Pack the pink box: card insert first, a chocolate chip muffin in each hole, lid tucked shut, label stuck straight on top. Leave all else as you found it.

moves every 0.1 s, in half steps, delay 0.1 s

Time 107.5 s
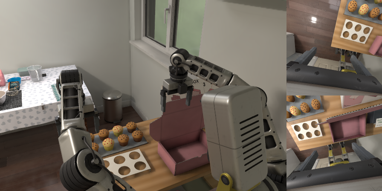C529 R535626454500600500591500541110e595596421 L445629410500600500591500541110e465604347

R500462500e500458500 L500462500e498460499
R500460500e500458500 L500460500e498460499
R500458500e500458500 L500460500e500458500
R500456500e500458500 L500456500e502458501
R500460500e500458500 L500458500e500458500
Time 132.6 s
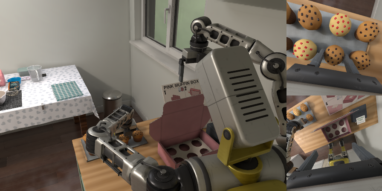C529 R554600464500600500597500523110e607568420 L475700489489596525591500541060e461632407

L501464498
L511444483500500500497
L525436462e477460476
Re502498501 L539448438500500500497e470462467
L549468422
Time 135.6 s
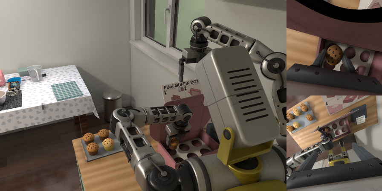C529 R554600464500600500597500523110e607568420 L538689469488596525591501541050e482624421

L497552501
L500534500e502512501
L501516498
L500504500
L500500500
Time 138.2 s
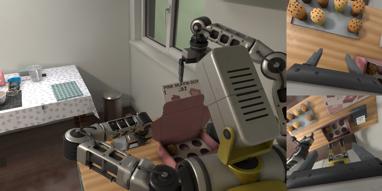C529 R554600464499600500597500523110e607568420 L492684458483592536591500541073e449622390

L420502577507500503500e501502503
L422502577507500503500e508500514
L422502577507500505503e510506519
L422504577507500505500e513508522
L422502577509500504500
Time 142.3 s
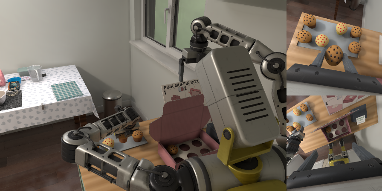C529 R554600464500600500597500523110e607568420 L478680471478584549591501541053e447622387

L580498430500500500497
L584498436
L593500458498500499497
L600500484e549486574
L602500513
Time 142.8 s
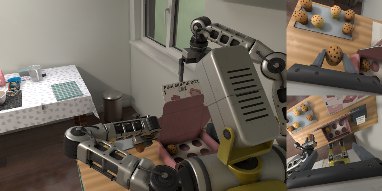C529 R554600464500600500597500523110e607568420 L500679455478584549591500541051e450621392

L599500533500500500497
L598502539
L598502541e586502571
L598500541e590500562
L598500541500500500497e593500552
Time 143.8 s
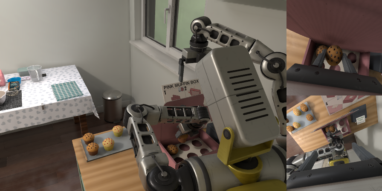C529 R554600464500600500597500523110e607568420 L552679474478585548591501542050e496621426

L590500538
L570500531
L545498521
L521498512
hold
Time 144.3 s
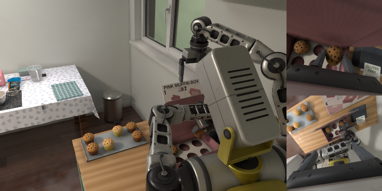C529 R554600464500600500597500523110e607568420 L572679483478585548591500541050e518624428

L500500500
L500500500
L500502500
L499512502
L498524506
L497546507e508516501
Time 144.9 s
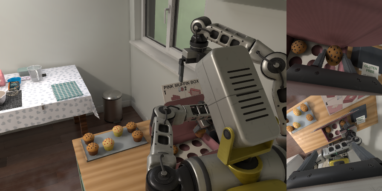C529 R554600464500600500597500523110e607568420 L573679484479585548591500541050e519625428

L496562509e508526501
L498570506
L499566502
L500550500
L500534500
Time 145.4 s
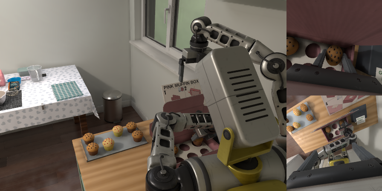C529 R554600464500600500597500523110e607568420 L572696485478585548591500541050e521633428

L500516500
hold
hold
hold
L500500500500500500513
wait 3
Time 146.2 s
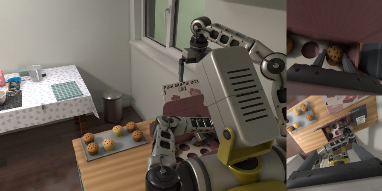C529 R554600464500600500597500523110e607568420 L572700485478585548591500541050e522635428

hold
hold
L500498500
L500482500
L498462499
L498434493
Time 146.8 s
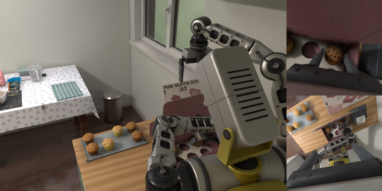C529 R554600464500600500597500523110e607568420 L572699485478585548591500541063e521635428

L489420485e477450504
Re502496501 L457438473498498499500e444454502
L422472462496498499503e413468499
L404496455493500497500
L399500455493500497500
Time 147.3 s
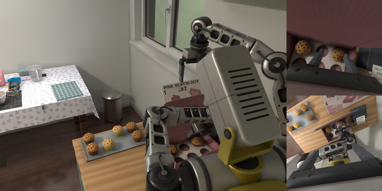C529 R554600464499600500597501523110e607568421 L564684479479585547591500541066e509625428

L399500455494500498500
L401502456494500500503
L401502456492498499500e402490461
L399502455493498497500e403490452
Re501496498 L400502454494500498500e404494442
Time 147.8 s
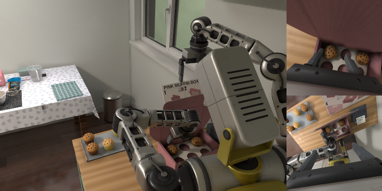C529 R554600464500600500597500523110e607568421 L538684467481588543591500541069e481623421

L400504454494500498503e408498433
L400502460492500499500e414498427
L399500468492500499500e422500423
L396502480494498498500e430504420
L395504495494498498500e440506422
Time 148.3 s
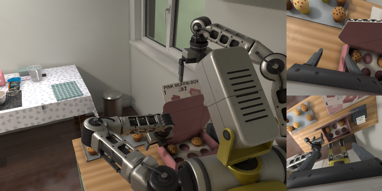C529 R554600464499600500597500523110e607568420 L511684456483591538591500540072e457622402

L395504512493500497500e458504435
L395504522493500497503
L396504527494500498500
L396504527496500499500
L396504527496500500500
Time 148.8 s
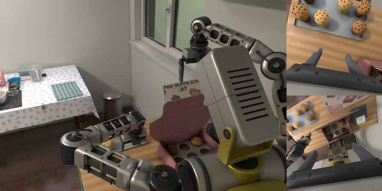C529 R554600464499600500597501523110e607568420 L483685459486593533591499541075e446623385

L398504528494500500500
L398504528494500498500e498498495
L396502527494500498500
L398502526496500499500
L405504524496500499500
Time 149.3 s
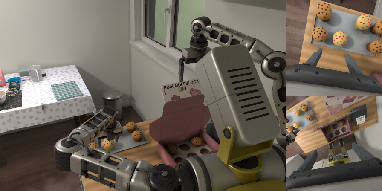C529 R554600464499600500597500523110e607567420 L455686465488595528591500541075e444624381

L425504519496500499500
L450500513
L476500508
hold
hold
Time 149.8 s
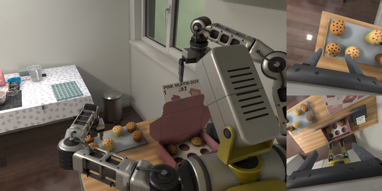C529 R554600464499600500597500523110e607567420 L438686470489596525591500541075e446626384

hold
L497512503500500500497
L495526509
L496546509500500500497
L497554507
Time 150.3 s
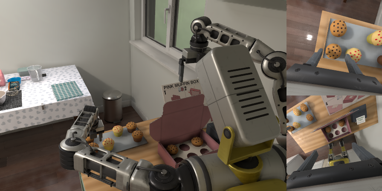C529 R554600464500600500597500523110e607567420 L437690471489596526591500541068e446627385

L497550503500500500497
L499536502
L502520501500500500497
hold
hold
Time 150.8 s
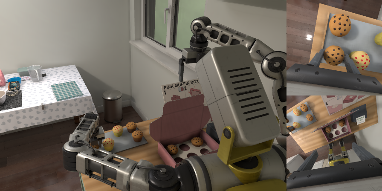C529 R554600464500600500597500523110e607567420 L437700472489596525591500541063e447632387

L500500500500500500497
hold
L500500500500500500497
hold
L500496500500500500497e499490502
L500480500
L500458500500500500497
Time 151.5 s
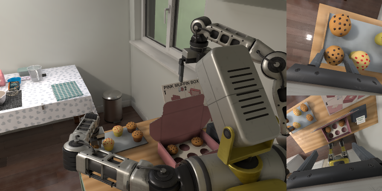C529 R554600464499600500597500523110e607568420 L437700471489596525591500541058e447631387

L505430498
L517412494500500500497
L551430485
L582462475500500500497
L601484472e495484485
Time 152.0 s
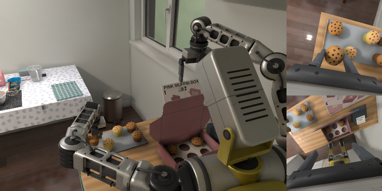C529 R554600464500600500597500523110e607568420 L442683470489596526591500541056e446625384

L603492471500500500497e499488497
L606498469498500499500e502492505
L608500468498500499497e505494510
L608496468e510490519
L606496469500500500497e512490524
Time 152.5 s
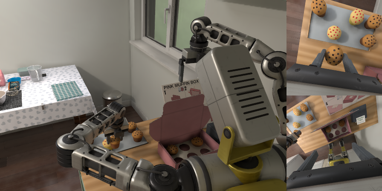C529 R554600464500600500597500523110e607567420 L470681462488596525591500541053e445622383

L606496469e518488532
L606496469498500499497
L607498472
L608498479
L608498492501500498497
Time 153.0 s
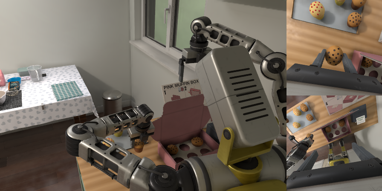C529 R554600464500600500597500523110e607568420 L498680455488596525591501541052e451619393

L610498503e563488571
L608500513e575488573
L608500520500500500497e581492569
L607502521e589502566
L609500522e591504558
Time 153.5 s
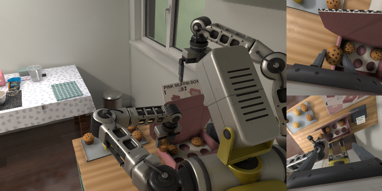C529 R554600464500600500597500523110e607568420 L527680456488596525591500541051e469617412

L609500522e595500549
L607502521e598504541
L607500523e597506532
L607500523501502498497e602508526
L607500523e607504517
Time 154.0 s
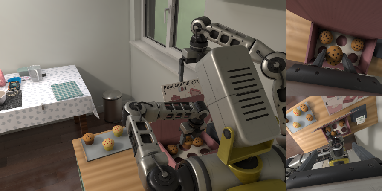C529 R554600464500600500597500523110e607567420 L556680463488596525591500541050e495618425

L601500521
L580498515
L553498512
L525500507
hold
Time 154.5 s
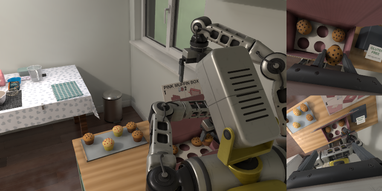C529 R554600464500600500597500523110e607568420 L578680467489596525591500541050e518620428

hold
hold
hold
L499510502
L499524502
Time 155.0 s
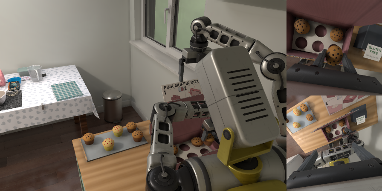C529 R554600464500600500597500523110e607568420 L580680468489596525591500541050e519620428

L499546502
L499562502500498500500
L502570501
L503566499
L501550498e504522500
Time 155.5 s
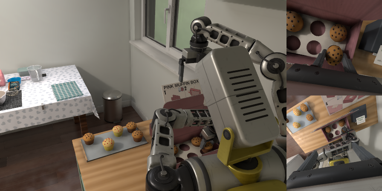C529 R554600464500600500597500523110e607568420 L580695468489596525591500541050e520628428

L500534500e503514499
L499516502e504504500
L500504500e500502500
hold
hold
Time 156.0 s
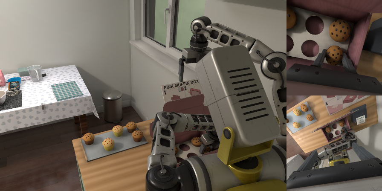C529 R554600464499600500597500523110e607568420 L580701468489596525591500541050e521631428

hold
hold
L500500500500500500513
hold
hold
hold
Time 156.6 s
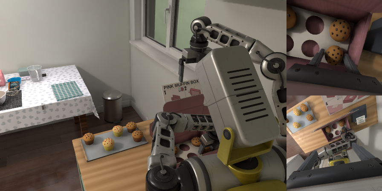C529 R554600464500600500597500523110e607568420 L580701468489596525591500541063e521631428

L500490500
L500472500
L496446500
L489420500
L463426495502500501500e461448500
L426458487503500503500e422462498
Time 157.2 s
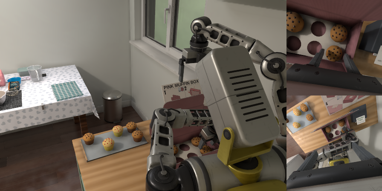C529 R554600464500600500597500523110e607568420 L579690468489596525591500541063e519626428

L397488484503500503503e400478494
L389498484504500501500
L389500484506500502500
L390500484505500504500
L390500484503500503500e405488464
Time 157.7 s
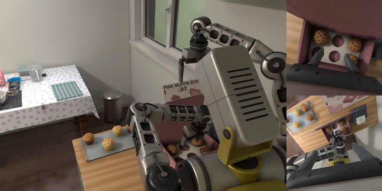C529 R554600464499600500597500523110e607568420 L557684464488595529591499541066e494619425

L390500484503500503500e406488456
L389500484505500504503e407492448
L389500482505500504500e411494441
L390498484504498501500
L390498484504498501500
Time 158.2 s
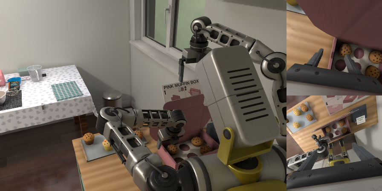C529 R554600464499600500597501523110e607568420 L525684459485593534591500541069e469617412

L390500484505500504500
L390500486505500504500e433504417
L391500495506500502503e444502417
L391500510506500502500
L393502528505500504500
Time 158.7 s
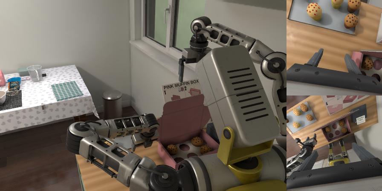C529 R554600464499600500597501523110e607568420 L495684455483591538591499541072e450618391

L398502545
L402504555503498503500
L405502558506498502500
L405502558507500503503
L405502558507500503500e503500508
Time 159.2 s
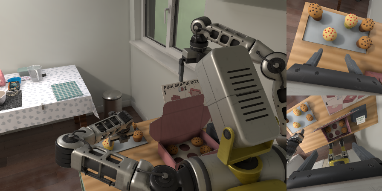C529 R554600464499600500597501523110e607568420 L468685467481589541591500541072e445622382

L405504558506500502500
L406502561506500502500
L407502559506500502500
L407502559505500504500
L421502551505500504500
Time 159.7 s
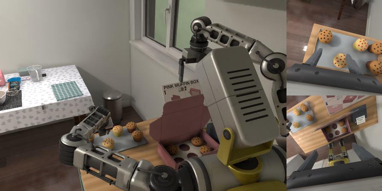C529 R554600464500600500597500523110e607568420 L445685480480587545591500541075e447624386

L443502538
L468500522504500501500
L488500510
hold
hold
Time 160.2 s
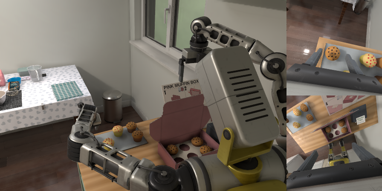C529 R554600464500600500597500523110e607568420 L428686490478585548591500541075e450627393

hold
L499512504500500500497
L496528509
L495546509500500500497
L495554507
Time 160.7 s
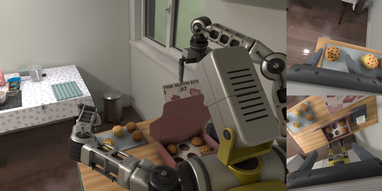C529 R554600464500600500597500523110e607568420 L428689491478585548591500541072e451628394

L497548503500500500497e510518514
L499536502
L500518500500500500497
hold
L500500500
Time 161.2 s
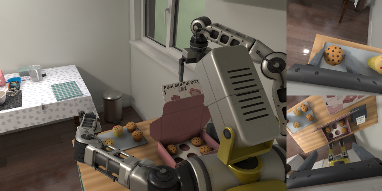C529 R554600464499600500597500523110e607568420 L427699492478585548591500541063e453633397

L500500500500500500497
hold
L500500500500500500497
hold
L500498500500500500497
L500482500
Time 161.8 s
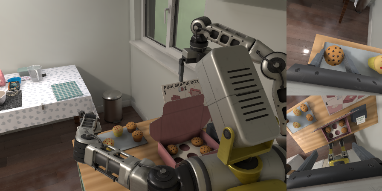C529 R554600464500600500597500523110e607568420 L427699492478585548591500541059e453633397

L501460498500500500497
L505432498
L514414492500500500497
L541428477
L569458458500500500497e475464454
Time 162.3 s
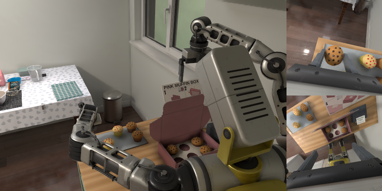C529 R554600464500600500597500523110e607568420 L430684490478585548591500541056e451627394

L586484449e477472453
L591494447500500500497e481482459
L593498446
L594498444498500499497
L593498446
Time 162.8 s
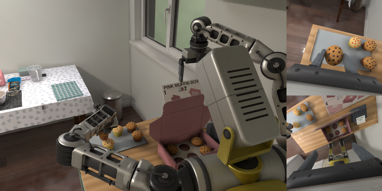C529 R554600464500600500597500523110e607568420 L451680478478584549591500541054e445621383

L593498446499500497497
L593500446
L593500446500500500497e505488508
L595498446
L594496448500500500497
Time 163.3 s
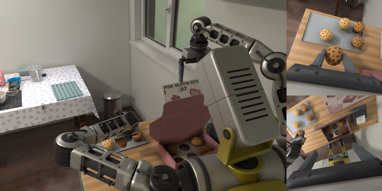C529 R554600464500600500597500523110e607568420 L478679463478584549591500541052e445620381

L597498453
L598500462
L603500483498500499497e546482575
L604500507
L603500526
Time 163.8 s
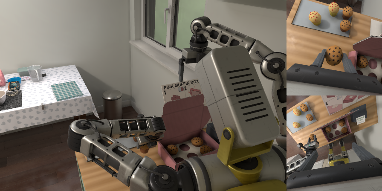C529 R554600464500600500597500523110e607568420 L505679454478585549591500541051e452617394

L599502538500500500497
L600500542e587498576
L600500542e590500566
L600500542e592500556
L597500543501502498497
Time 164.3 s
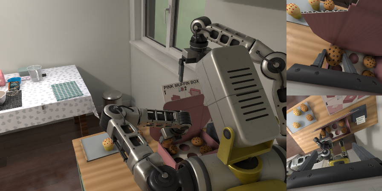C529 R554600464500600500597500523110e607568420 L531679465478585548591500542050e474616416

L597500543
L592500539
L572500529500500500500
L548500520
L523498513e522498504
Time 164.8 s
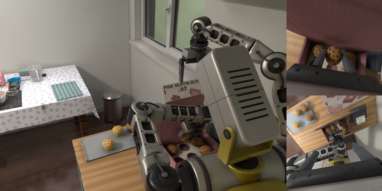C529 R554600464500600500597500523110e607568420 L554679475478585548591500541050e497619426

Le506494500
hold
hold
L500500500
hold
L500506500
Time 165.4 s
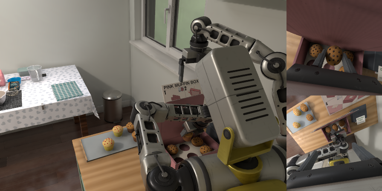C529 R554600464499600500597500523110e607568420 L556679476478585548591500541050e501618427

L499516502
L499536504
L498556506
L498568506
L499570504e507534503
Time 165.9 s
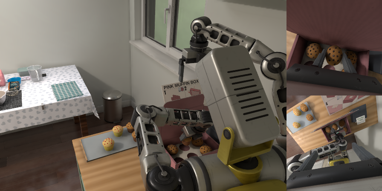C529 R554600464500600500597500523110e607568420 L555688477478585548591500541050e501623427

L498560499
L500542500
L500524500
L500510500
hold
